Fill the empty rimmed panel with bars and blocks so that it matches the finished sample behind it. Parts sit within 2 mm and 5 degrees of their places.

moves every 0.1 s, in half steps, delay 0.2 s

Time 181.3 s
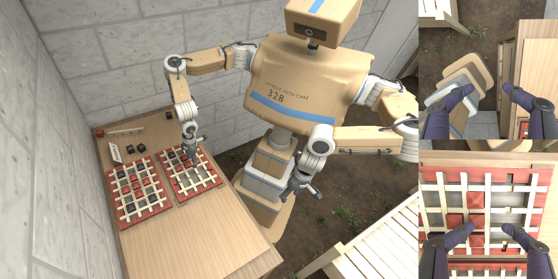C547 R482704413501600499543498410044t500469646i500530646e469609460 L583685351500600500413501451045t500531646i500469646e630592340

R464498599
R464498597502504500500
R462496600
R462496600500504500500
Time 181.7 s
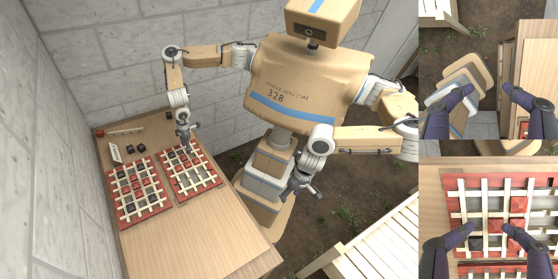C547 R474704435501600499541499409044t500469646i500530646e466609482 L583685351500600500413501451045t500531646i500469646e630592340

R464498597
R464498599502502500500
R464496597502504500500
R464496597
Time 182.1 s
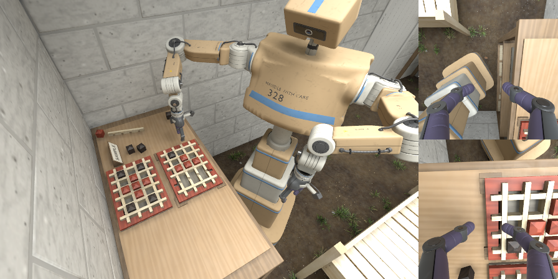C547 R464704459501600499539499408044t500469646i500530646e470609504 L583685351500600500413501451045t500531646i500469646e630592340

R464498597502504502500
R462498598502504502500e536506561
R462496600e537510555
R464496599502504500500
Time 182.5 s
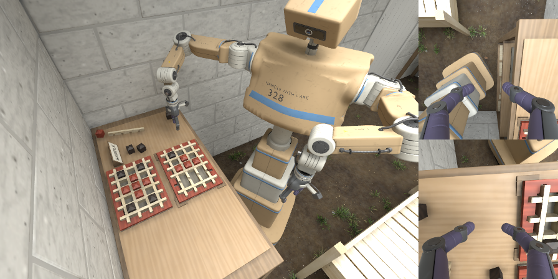C547 R457704478500600499536499407044t500469646i500530646e478610520 L583685351500600500413501451045t500531646i500469646e630592340

R462498596
R462500596502504502500
R466500589
R472504580
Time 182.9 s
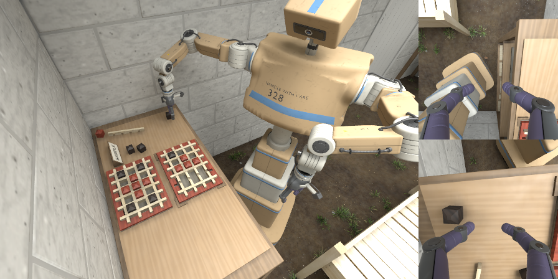C547 R448705499501600500534499406044t500469646i500530646e485610530 L583685351500600500413501451045t500531646i500469646e630592340

R478510563502502502500
R484510544
R493504521
hold
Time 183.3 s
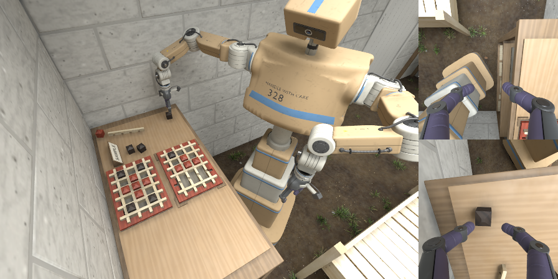C547 R443707513500600500533500405044t500469646i500530646e486610531 L583685351500600500413501451045t500531646i500469646e630592340

hold
hold
hold
R502498498
R505498497
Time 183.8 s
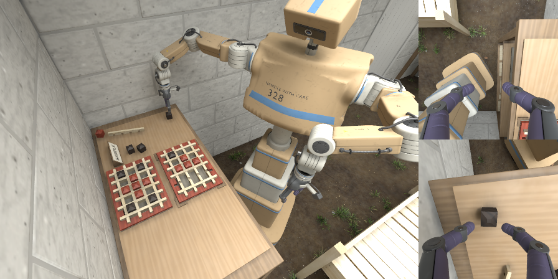C547 R443707513500600500533500405044t500469646i500530646e486610531 L583685351500600500413501451045t500531646i500469646e630592340

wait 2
R502496498
hold
R502500500
R502510500e492508492
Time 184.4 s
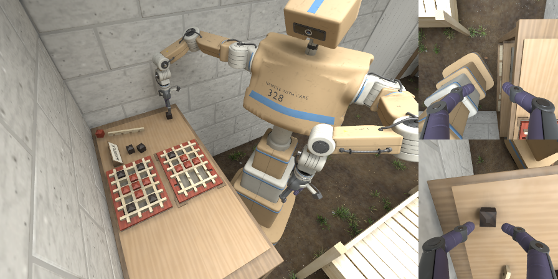C547 R443707513500600500533500405044t500469646i500530646e486610531 L583685351500600500413501451045t500531646i500469646e630592340

R500518500498500498500e489508485
R500526500e485510482
R502528502e483504482
R502522500
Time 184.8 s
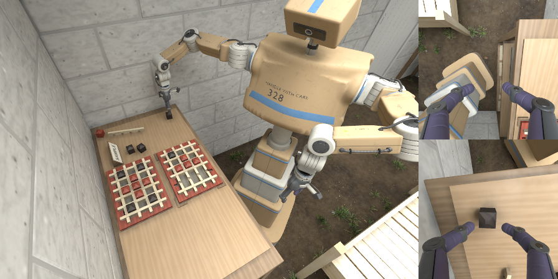C547 R443711513501600499533499405044t500469646i500530646e485611529 L583685351500600500413501451045t500531646i500469646e630592340

R503516503
R504508501
hold
hold
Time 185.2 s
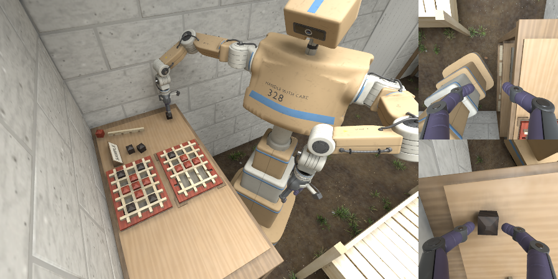C547 R442716513501600500533499405044t500469646i500530646e483611527 L583685351500600500413501451045t500531646i500469646e630592340

R502498500
hold
hold
hold
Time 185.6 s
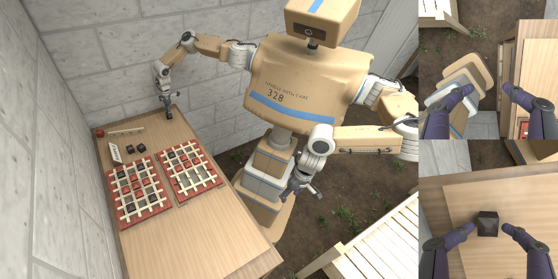C547 R442717513501600499533499405044t500469646i500530646e483611527 L583685351500600500413501451045t500531646i500469646e630592340

hold
R504494501
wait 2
Rt500503500i500497500
Rt500504500i500495500
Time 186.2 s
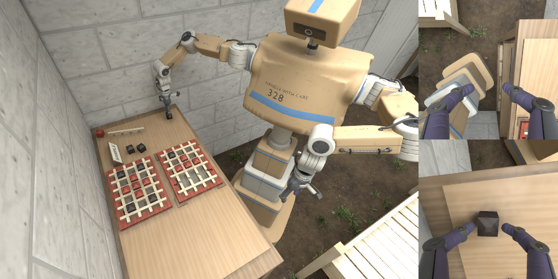C547 R443716513501600499533499405044t500470646i500530646e483611527 L583685351500600500413501451045t500531646i500469646e630592340

Rt500504500
Rt500504500i500496500
Rt500504500i500496500
Rt500504500i500496500
Rt500501500i500498500
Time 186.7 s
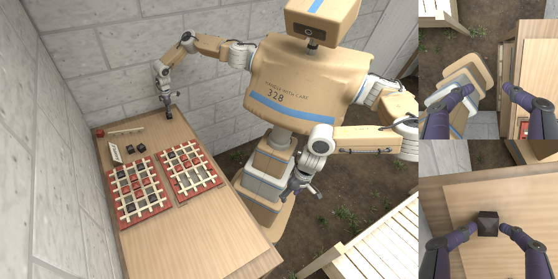C547 R443716513501600499533499405032t500475646i500524647e483611527 L583685351500600500413501451045t500531646i500469646e630592340

Rt500508498i500487496
Rt500515495i500476491
Rt500519493i500472488
hold
R504480499t500520492i500472488
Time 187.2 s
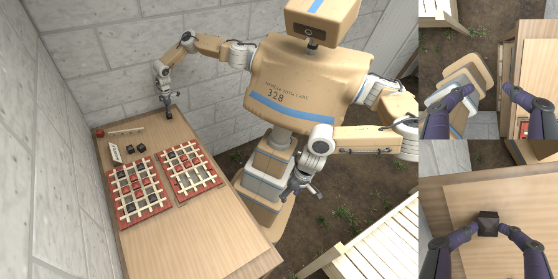C547 R443717513501600499533499405029t500477646i500522646e483611527 L583685351500600500413501451045t500531646i500469646e630592340

R505458495
R514442481
R522434464500498500500
R531440443500496500500
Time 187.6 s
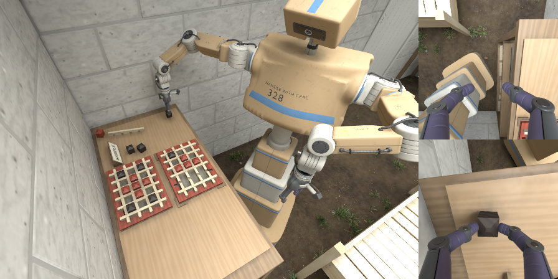C547 R444708510500600499533499406028t500477645i500522646e485610530 L583685351500600500413501451045t500531646i500469646e630592340

R539452425500496500500
R544470413500496498500e480488481
R546486410500494498500
R549496408500494498500
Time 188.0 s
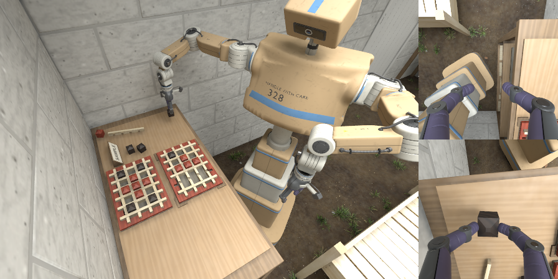C547 R450700496500600500535500406028t500477645i500522646e485608530 L583685351500600500413501451045t500531646i500469646e630592340

R549496408498494500500
R548496410498494500500
R549496408498494500500
R546498410
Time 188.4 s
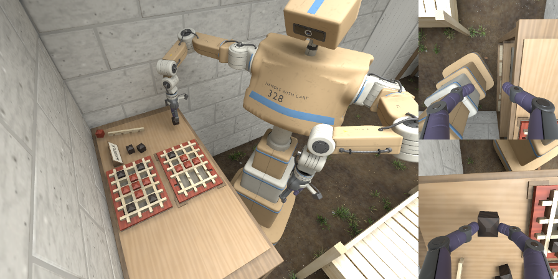C547 R460700476500600500540500408028t500477645i500522646e478609521 L583685351500600500413501451045t500531646i500469646e630592340

R549498408500494498500
R549498408500494498500e462500410
R549498408498494500500e470496405
R543504415498494500500
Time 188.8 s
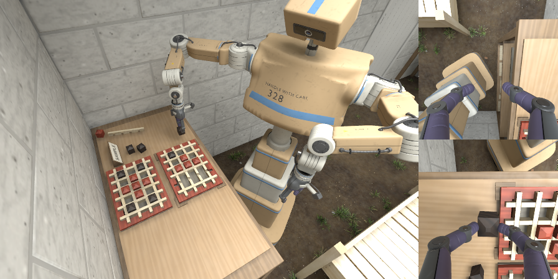C547 R470700456501600501543500410028t500477645i500522646e470610504 L583685351500600500413501451045t500531646i500469646e630592340

R541510423
R530522449500498500500
R515534477
R505528495
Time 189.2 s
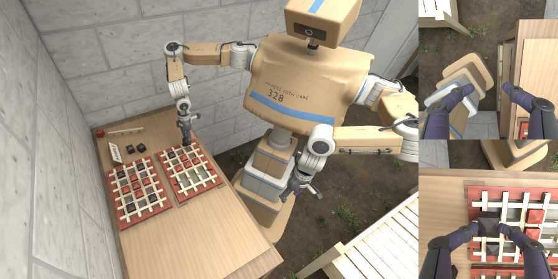C547 R477703440501600501546500411028t500477645i500522646e466611486 L583685351500600500413501451045t500531646i500469646e630592340

R502508500
hold
hold
hold
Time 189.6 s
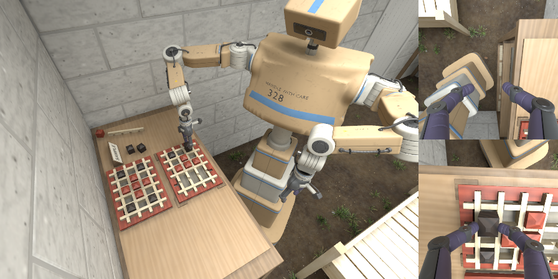C547 R478707439501600500546500411028t500477645i500522646e466613485 L583685351500600500413501451045t500531646i500469646e630592340

R504498501498498502500
R504502501
R504506501
R504508501
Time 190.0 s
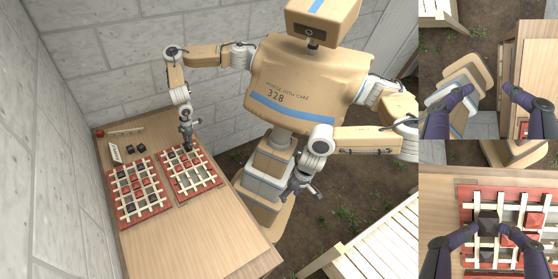C547 R478707439500600499547499412028t500477645i500522646e466613485 L583685351500600500413501451045t500531646i500469646e630592340

R504508501
R502508500
R502508500
R502508500
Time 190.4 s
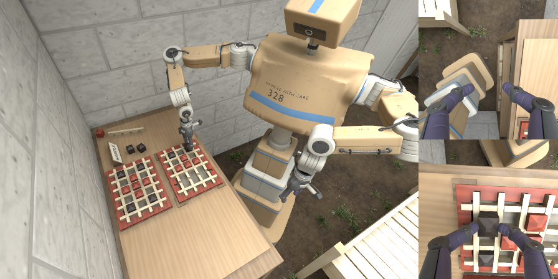C547 R478710439500600499547499412028t500477645i500522646e466614485 L583685351500600500413501451045t500531646i500469646e630592340

R504508501
R504508501
R502508500
R502506500
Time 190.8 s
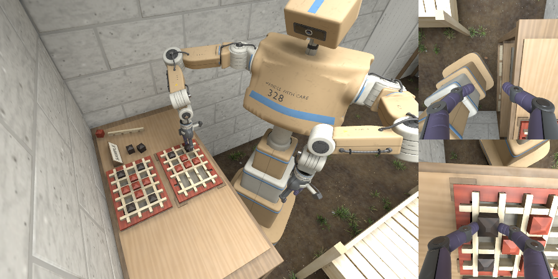C547 R478713439500600499547499412028t500477645i500522646e467615484 L583685351500600500413501451045t500531646i500469646e630592340

R502506500
R504504501
hold
hold
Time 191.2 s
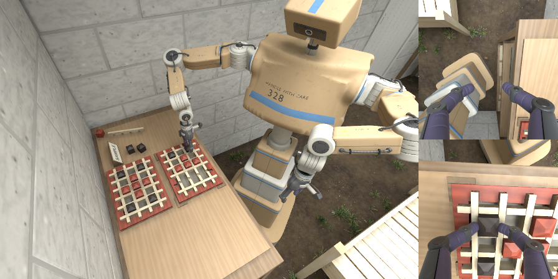C547 R478715439500600499547499412028t500477645i500522646e467616484 L583685351500600500413501451045t500531646i500469646e630592340

R502496500t500517494i500476491
Rt500507498i500490497
Rt500499500i500501500
Rt500497500i500502500
Rt500495500i500504500
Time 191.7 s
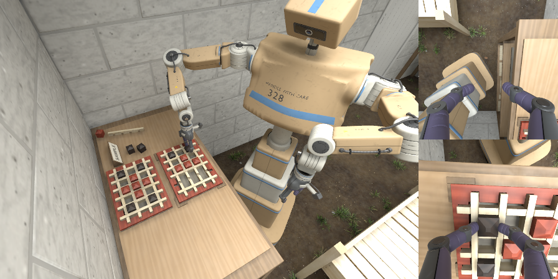C547 R478715439500600499547499412030t500477646i500523646e467616484 L583685351500600500413501451045t500531646i500469646e630592340

Rt500494500i500506500
hold
hold
hold
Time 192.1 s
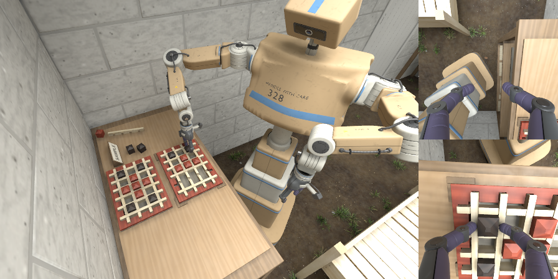C547 R478715439500600499547499412041t500471646i500528646e467616484 L583685351500600500413501451045t500531646i500469646e630592340

hold
R502494500
R502478500
R504458501
R503436503
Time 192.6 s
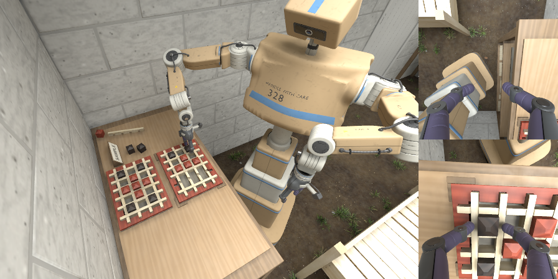C547 R478713439500600499547499412044t500469646i500530646e467616484 L583685351500600500413501451045t500531646i500469646e630592340

R502420502e497462514
R504422501e497460503
R504438501e498466500
R502462500e498478498
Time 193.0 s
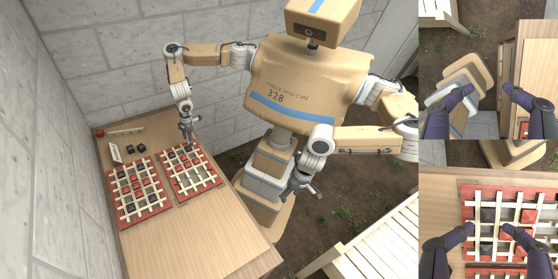C547 R478698439500600499547499412044t500469646i500530646e466609487 L583685351500600500413501451045t500531646i500469646e630592340

R502484500
hold
hold
hold
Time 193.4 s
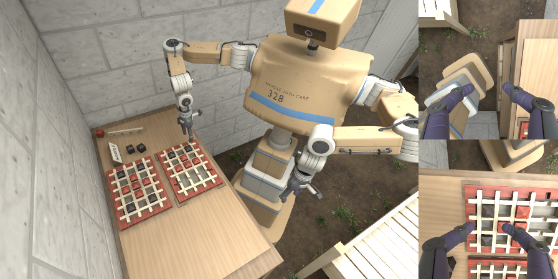C547 R478694439500600499547499412044t500469646i500530646e466606487 L583685351500600500413501451045t500531646i500469646e630592340

hold
B499499502
B497497507
B493494516
B488489526
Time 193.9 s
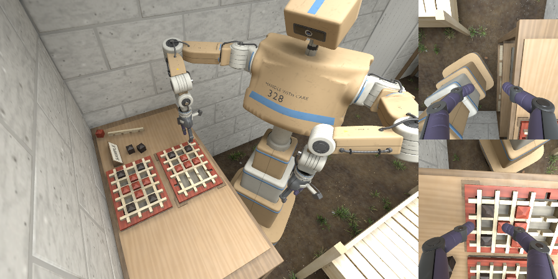C547 R478694439500600499548499412044t500469646i500530646e466606487 L583685352500600500414501450045t500531646i500469646e631592341

B483485535
B480481543
B476477552
B473474559
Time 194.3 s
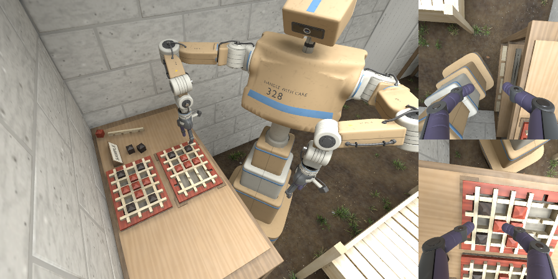C547 R478694435500600499556499417044t500469646i500530646e461606482 L591685360500600500419500441045t500531646i500469646e639592354

R502498502 B471472565
B468468572
B467467575
B465465578
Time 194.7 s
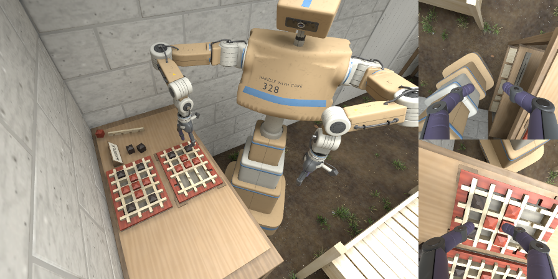C547 R478694429500600499571499430044t500469646i500530646e452606471 L604685376500600501432500427045t500531646i500469646e653592380

B464464580
B464464581
B463463583
B465464579
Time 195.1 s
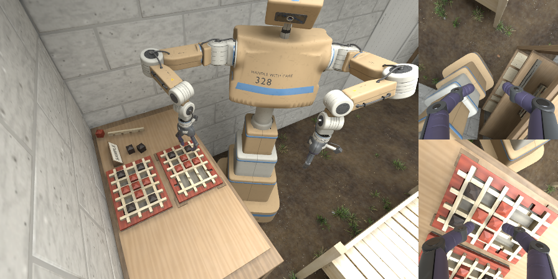C547 R480694421500600500586499449044t500469646i500530646e445606456 L615685400500600501451501413045t500531646i500469646e661592415

B466465577
B467467574
B470470567
B472473562
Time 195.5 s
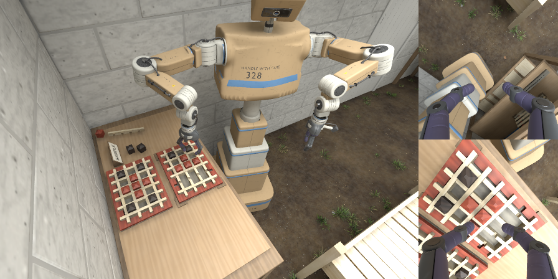C547 R484694414501600500595499470044t500469646i500530646e442606440 L620685425500600500473500404045t500531646i500469646e662592450

B474475557
B478479548
B481482541
B486487530
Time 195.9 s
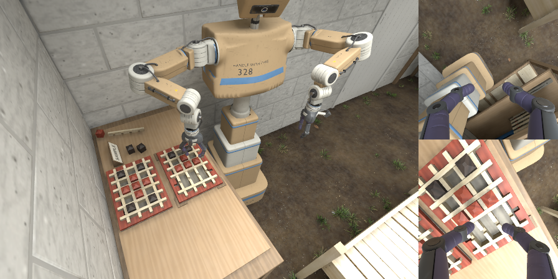C547 R488694409501600500599499487044t500469646i500530646e442606427 L620685444500600500490500400045t500531646i500469646e657592476

B490491522
B495495512
hold
hold
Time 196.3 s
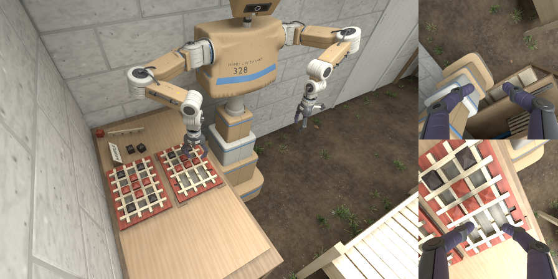C547 R490694408501600500600499494044t500469646i500530646e443606422 L619685451500600500497500400045t500531646i500469646e654592486

hold
hold
R479498514500506500500t500504500i500496500
R456502525502514500500t500511500i500488500e465496529
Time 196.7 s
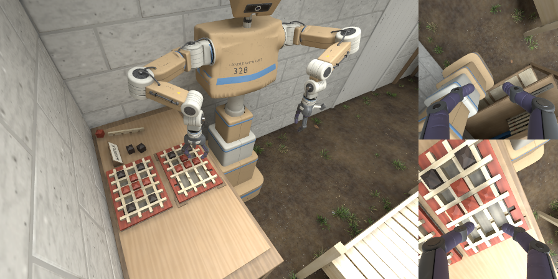C547 R490694407501600500600499494044t500469646i500530646e442606423 L619685451500600501497501400045t500531646i500469646e653592486

R435506535502522500500t500511500
R424506541502526500500t500504499i500493498
R412508548504528499500t500503500i500497500
R405508551504530499500t500506499i500491498
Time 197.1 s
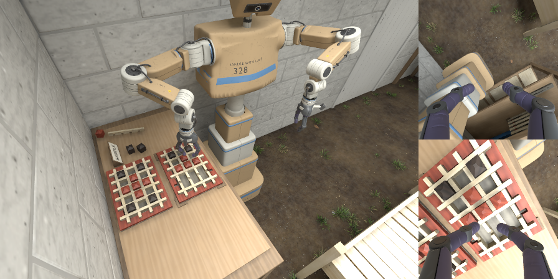C547 R477695414501600501598499479024t500479646i500520646e431607433 L619685451500600501497501400045t500531646i500469646e653592485

R400508554504532501500t500502501i500499501
R404508557504532501500t500505499i500492498
R403510559502532498500t500498501i500503501e459494604
R403510559502532498500e470470598 Le495500497
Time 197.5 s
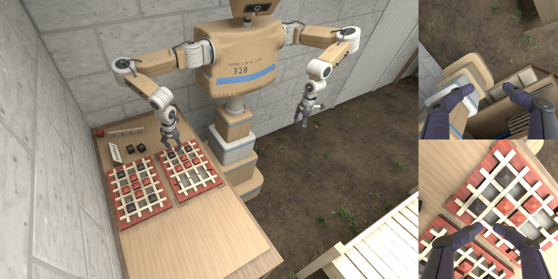C547 R456698425502600504590499457016t500483646i500515646e418611455 L619685451500600501497501400045t500531646i500469646e654592486

R406508557502532500500e483464586
R406508557502532500500
R409508560502532498500
R410508564502532498500
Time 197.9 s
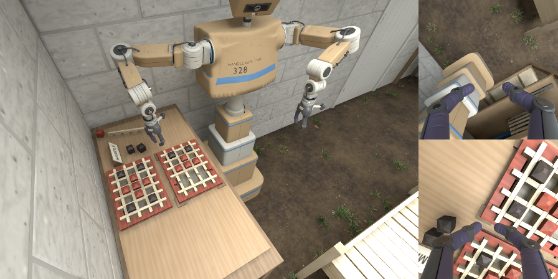C547 R435700438505600505577499437020t500481646i500517646e413605477 L619685451500600501497501400045t500531646i500469646e653592485

R410508566502532498500e503494568
R412508565502532498500e506502559
R413508569502532498500
R413508571502532498500
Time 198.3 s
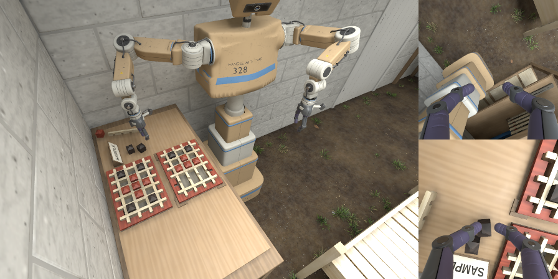C547 R416703451508600505560499420020t500481646i500518646e414603492 L619685451500600501497501400045t500531646i500469646e653592486

R413508569502532498500
R413510571502532498500
R422508567502528498500
R429506560500526498500
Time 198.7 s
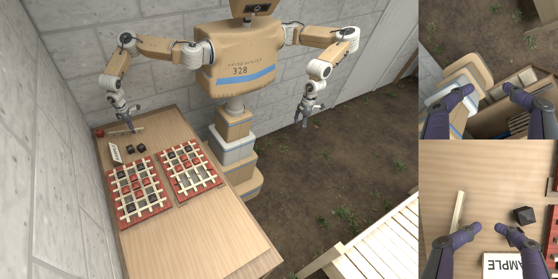C547 R397705466512599505539500408020t500481646i500518646e415603498 L619685451500600501497501400045t500531646i500469646e653592486

R442504551500522500500
R454504541502518500500e496526489
R474502523
hold
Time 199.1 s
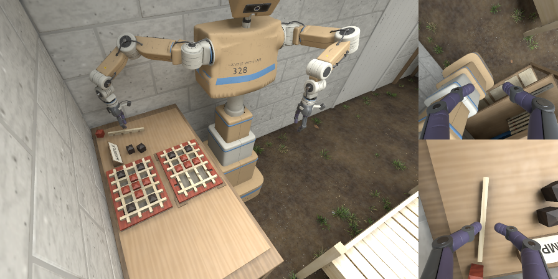C547 R384707477514599503523500403020t500481646i500518646e415607497 L619685451500600501497501400045t500531646i500469646e653592486

hold
hold
R502510502500502500500
R502524500
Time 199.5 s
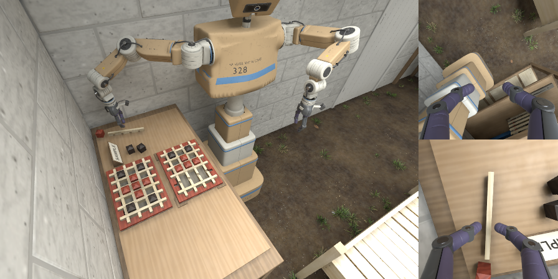C547 R383707478514599503522500403020t500481646i500518646e415607496 L619685451500600501497501400045t500531646i500469646e653592486

R502538498498500502500
R502542500498500502500
R502538502
R500528500
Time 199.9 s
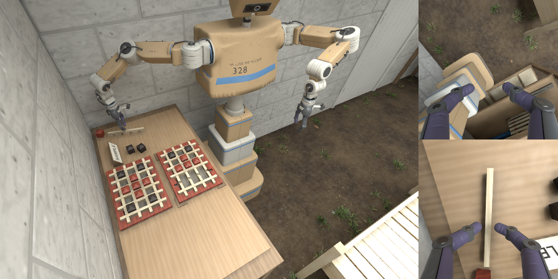C547 R383716478514599502521499402020t500481646i500518646e415613495 L619685451500600501497501400045t500531646i500469646e653592485

R502516502
R502508502
hold
hold
